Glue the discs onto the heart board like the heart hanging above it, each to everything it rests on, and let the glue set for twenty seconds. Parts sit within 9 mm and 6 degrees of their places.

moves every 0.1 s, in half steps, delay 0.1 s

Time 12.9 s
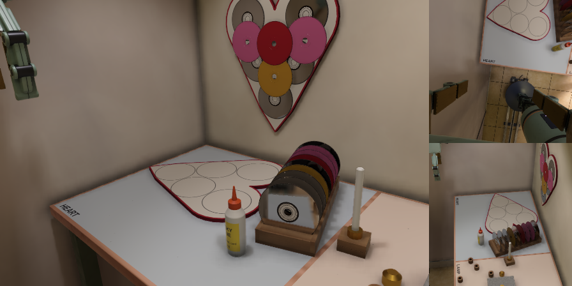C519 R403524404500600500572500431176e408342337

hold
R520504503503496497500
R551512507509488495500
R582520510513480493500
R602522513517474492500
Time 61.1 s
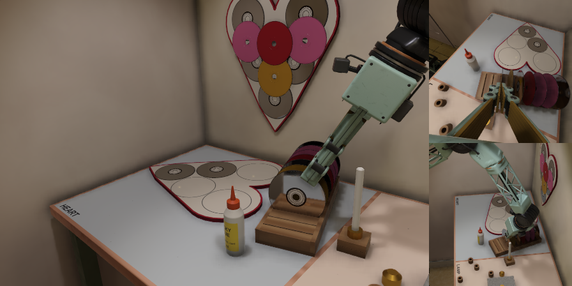C519 R545571402454586520546504589000e526402349

R490414510499502501500
R481436515496512507500
R473468521491526514500
R466494525491532520500
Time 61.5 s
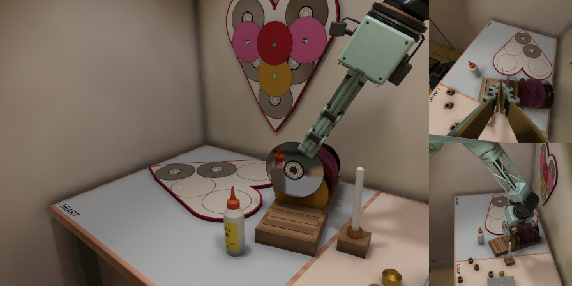C519 R543556404455587521549505587000e518391346

R464500526493534518500
R463504528493534515500
R461506529493536515500
R461508529491536517500
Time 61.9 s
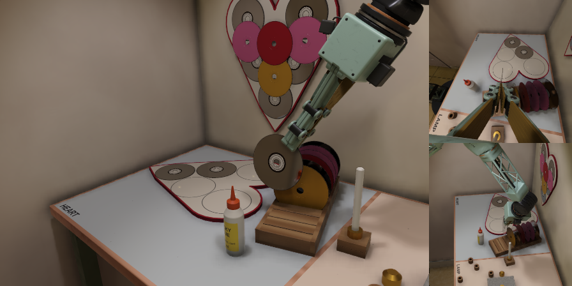C519 R535555409450583526567517572000e518391348

R463508528491534517500
R461508526491534517500
R460510528493534515500
R460510528493534515500
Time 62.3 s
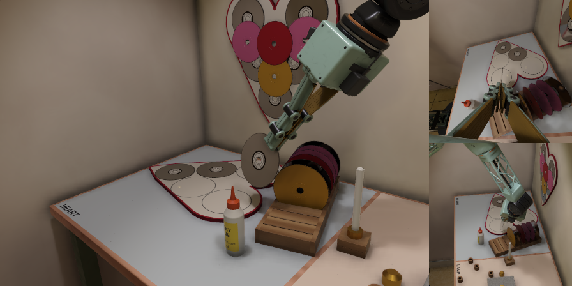C519 R527557415449579533580530552000e517392350

R460510530493534515500
R460510530491534517500
R460512528491534517500
R460512528491534517500
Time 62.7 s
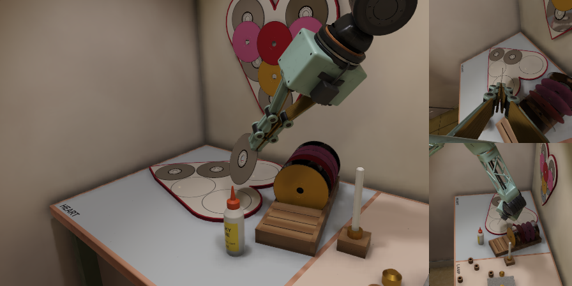C519 R519559422449576541586542529000e515392353

R460510528493534515500
R460510528491534514500
R460512528491534514500
R460512528490534515500
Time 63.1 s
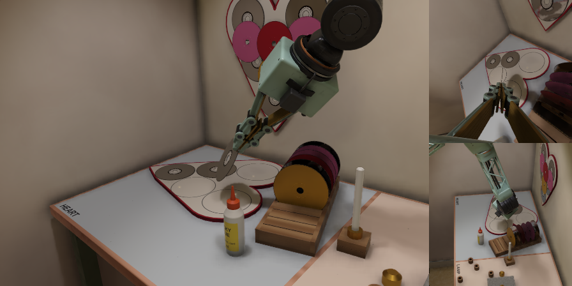C519 R510562427452574548585553504000e512392356

R461512529491534517500
R460510528493534515500
R461510529493534515500
R460512528491534514500
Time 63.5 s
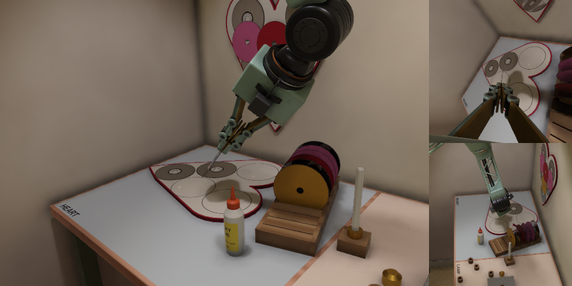C519 R502564433457572554576561480000e508392361

R460514528490534515500
R460512528490534515500
R461512529491534514500
R463512528491534514500
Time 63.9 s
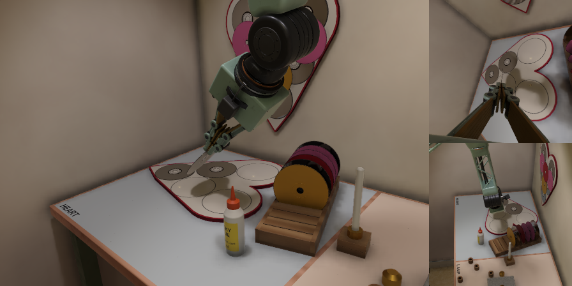C519 R494567439463572559561567458000e503392367

R463514528493534515500
R463514525491534517500
R466514525491532514500
R471514519491528511500
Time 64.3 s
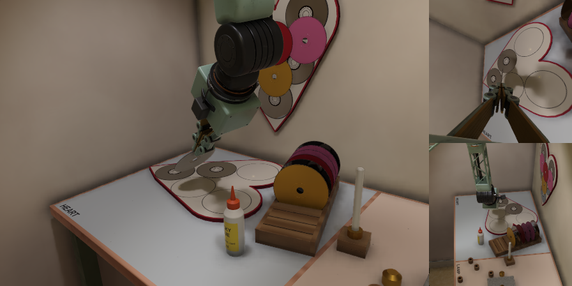C519 R486570445470572563541569440000e496393374

R480512514494520508500
R490506507497512506500
hold
hold
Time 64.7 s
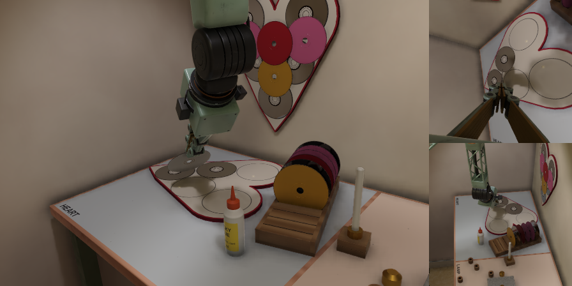C519 R482572448475573564526568432000e491394379

R500500500
R500504500
R500516500
R500530500
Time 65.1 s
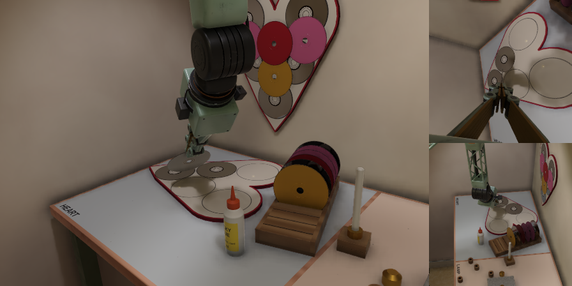C519 R482572448475573564526568432000e491394379

R500530500
R500522500500500500514
hold
R500504500
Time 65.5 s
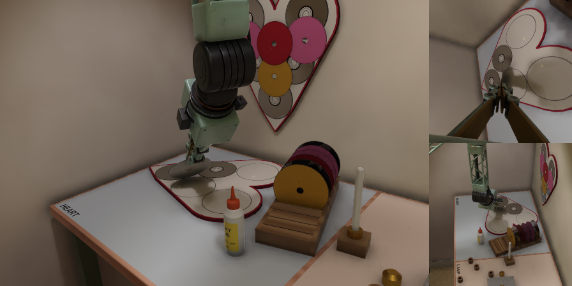C519 R482578448475573564526568432000e493399382

hold
hold
hold
R500502497
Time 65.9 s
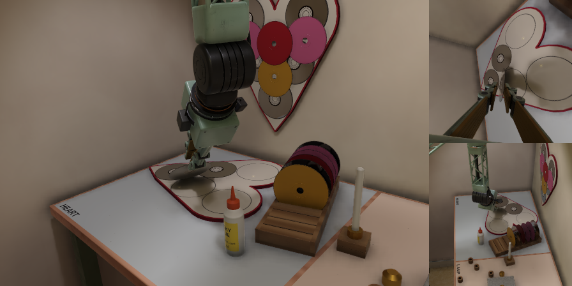C519 R482578448475573564526568432020e493399383

R505520485
R512540472
R513554468
R509556475
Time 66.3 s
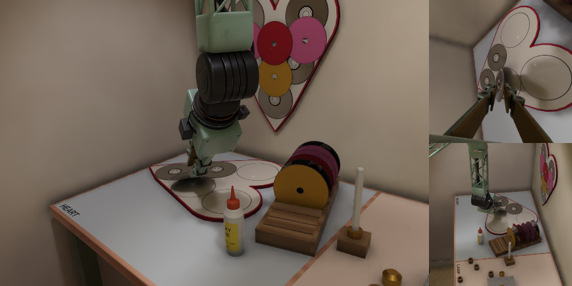C519 R483583444475573564526568432020e497403383

R506550483
R506538489
R504522487
R505506485
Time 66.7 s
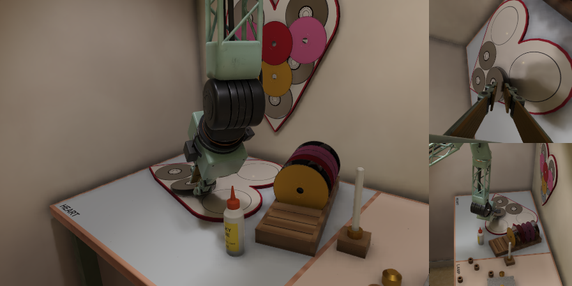C519 R484593441475573564526569432020e504413385

R507498479
R507494479
R504490490
R497488511
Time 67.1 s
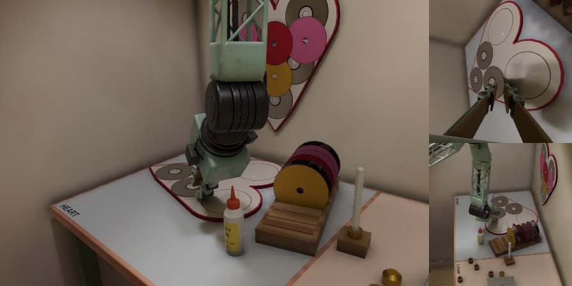C519 R486592437475573564526568432020e506413383

R482490545
R470494576
R464502587
R469508577
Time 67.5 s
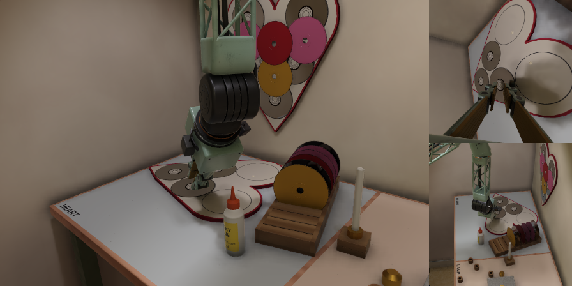C519 R482591447475573563526568432020e500411387

R484512544
R497512511
R503510492
R503510492
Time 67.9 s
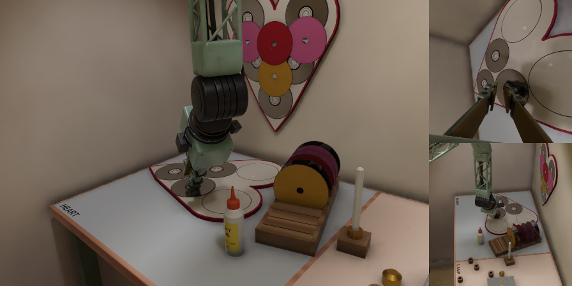C519 R479593455475573563526568431020e494413393

R503508494
hold
hold
R500502500
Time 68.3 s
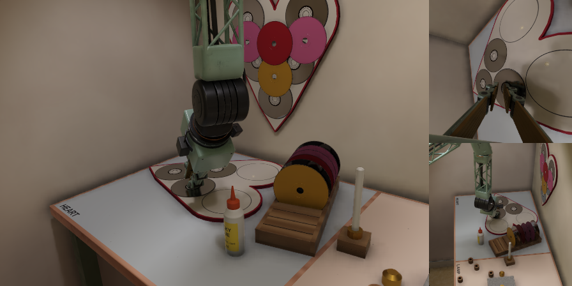C519 R479594454475573564526568432020e495415393

R500500500
R499488504
R500476506501498499500
R511470497503488494500
R527470485507476490500
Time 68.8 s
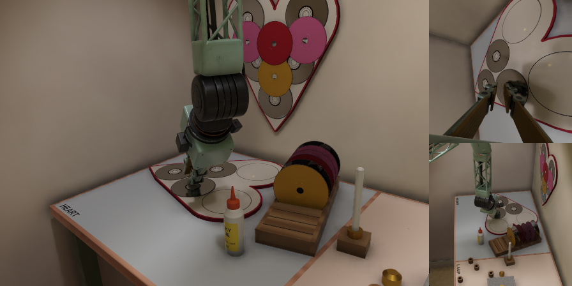C519 R479591455475573564527569433020e494413393

R541468477509468486500
R546468475509466486500
R548470478509466486500
R550470477509466486500
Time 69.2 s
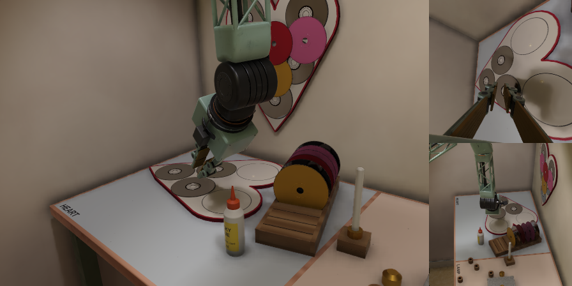C519 R487585450469572562548568445020e500408384

R550470477510464485500
R549470475510464485500
R551472476509466486500
R551472476509466486500
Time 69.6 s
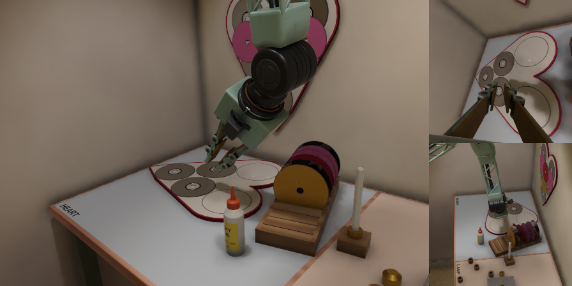C519 R498578445461572558567565465020e507404375

R551472476510466485500
R553472477510466485500
R553472477510466485500
R551474476509466486500
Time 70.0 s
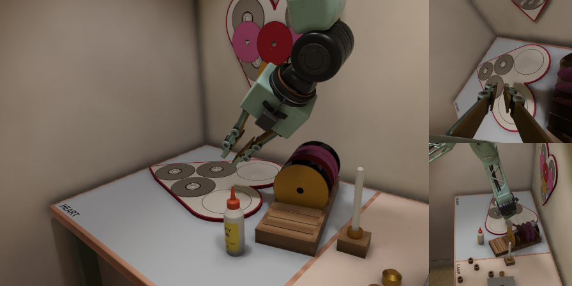C519 R509572440455572553580559487020e513402367

R550474477509466486500
R550474477509466483500
R551472476509466483500
R551474476510466485500
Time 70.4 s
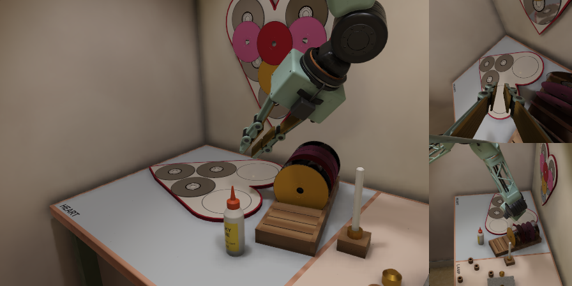C519 R519567435451574546586549512020e516401361

R553476477510466485500
R551476476509466486500
R550476477507466485500
R550480477509466483500
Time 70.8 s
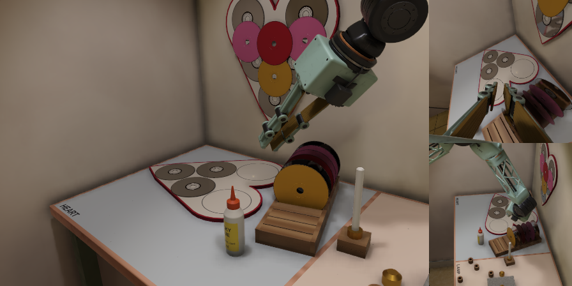C519 R530561430448576539585538537020e519400357

R551482476510466485500
R553486474510466485500
R553492474509466483500
R549498475509464483500
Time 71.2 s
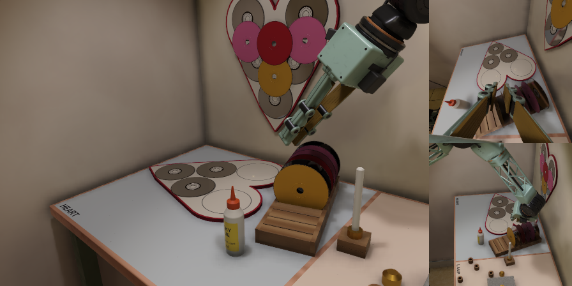C519 R541558424449580532576525559020e521400354

R547504474509466483500
R547512474509466483500
R543518473509466483500
R540522475507466485500
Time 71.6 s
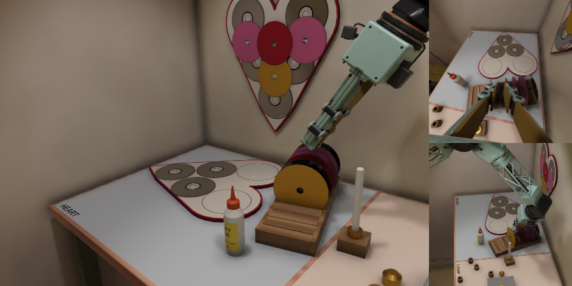C519 R551559419451583525561512578020e524402353

R531522481507472487500
R520518486506480489500
R509512492502490493500
hold
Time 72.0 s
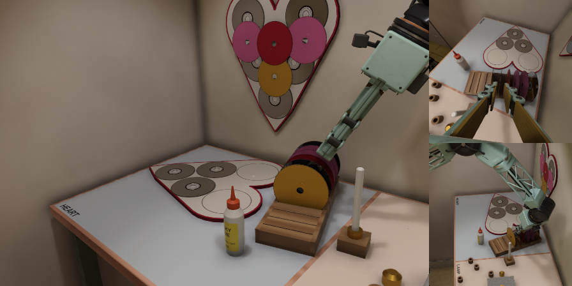C519 R557563415453586521546504589020e527406352

hold
hold
R490516504
R481534510
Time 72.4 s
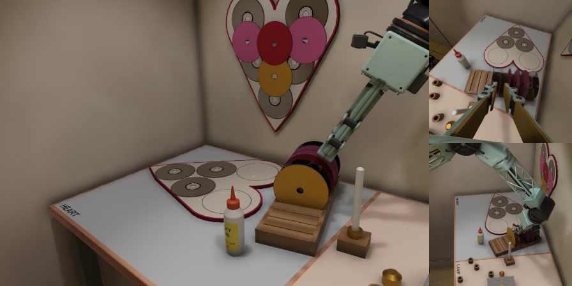C519 R557563415454586520546504589020e527406353

R477544511
R480538508501500499480
R487522504501500499500
R493510501
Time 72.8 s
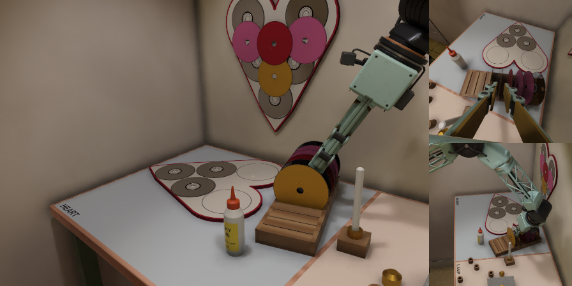C519 R553571417454586520546504589020e527409356

R497504500
R499502499
hold
hold
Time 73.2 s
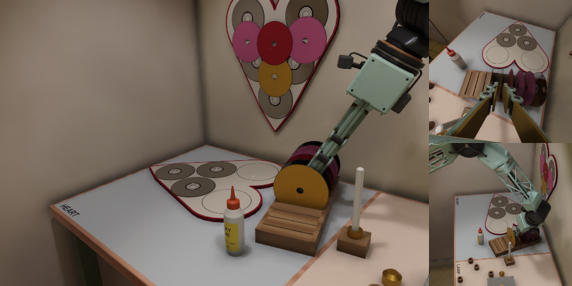C519 R552572417454587520546504589007e527409356

hold
hold
R501478501
R500454503
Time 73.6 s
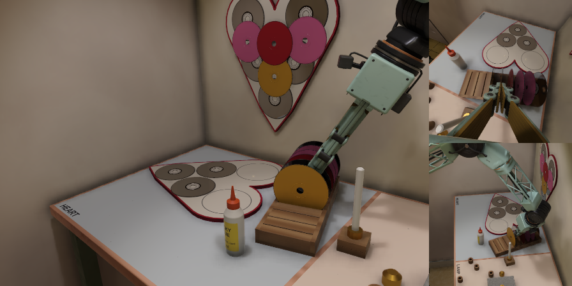C519 R552572416454586520546504589000e527409356

R496424504
R491414508500502500500
R486434511498514507500
R483468514498526516500
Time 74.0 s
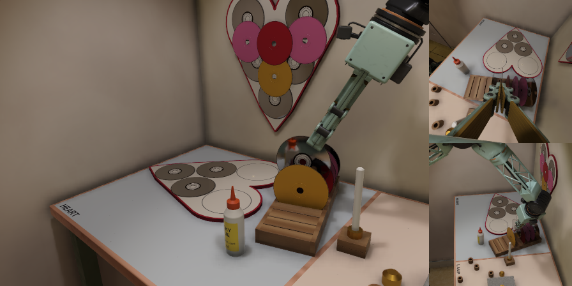C519 R551557418455587521548503588000e522400354

R483492517500532520500
R481496515500534520500
R480500517500536520500
R480504517498536518500
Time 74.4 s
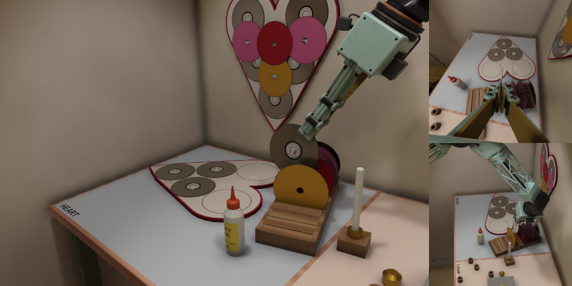C519 R547554421451582530565512575000e522398351

R481504518498536518500
R480506519500536517500
R484506521500536517500
R485508522500536517500
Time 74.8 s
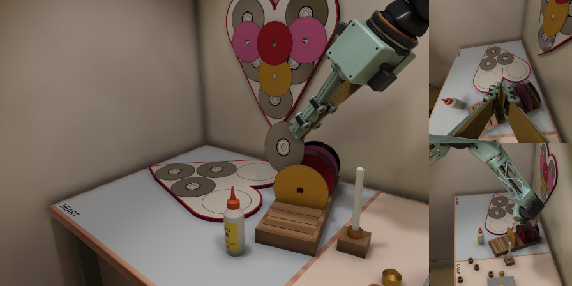C519 R543555425451576542580522555000e523399350

R485508522500534517500
R485508525500534517500
R487508524498534516500
R487508524497536517500
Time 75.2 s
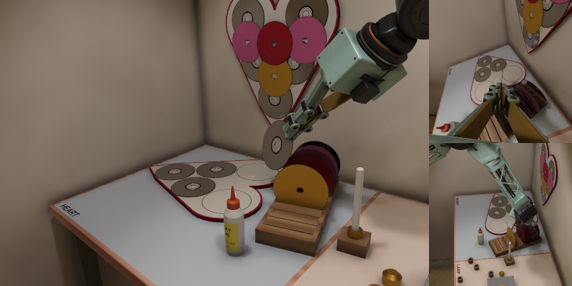C519 R540557430453571553588533534000e524399349

R487508524497536517500
R488508525498534516500
R488510525498534516500
R487510524498536516500
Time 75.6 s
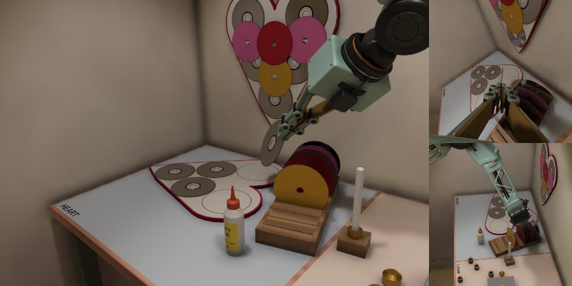C519 R537559435460567562589544510000e523399350

R487508524500536517500
R488508525498534516500
R488510525498534516500
R485510525498534516500
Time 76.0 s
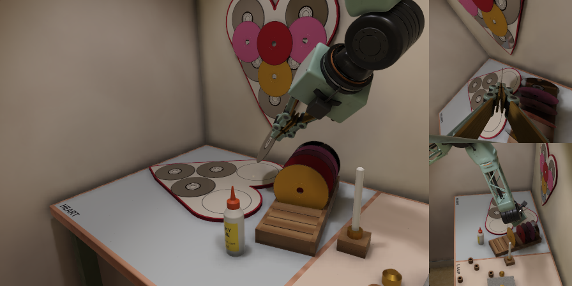C519 R535561440469564571583554488000e521399353

R488510525498536516500
R488510525498536516500
R487510524497534517500
R487508524498534516500
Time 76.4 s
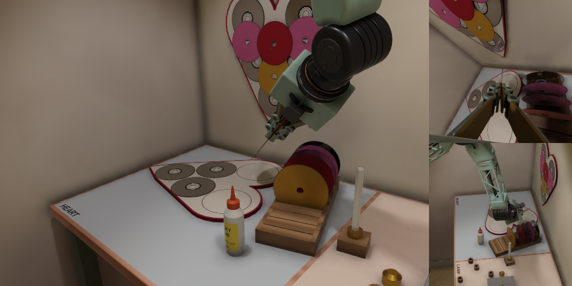C519 R532563446480562576570563467000e518399357

R488508525498536516500
R488510525498536516500
R487510527498534516500
R488510525497534517500
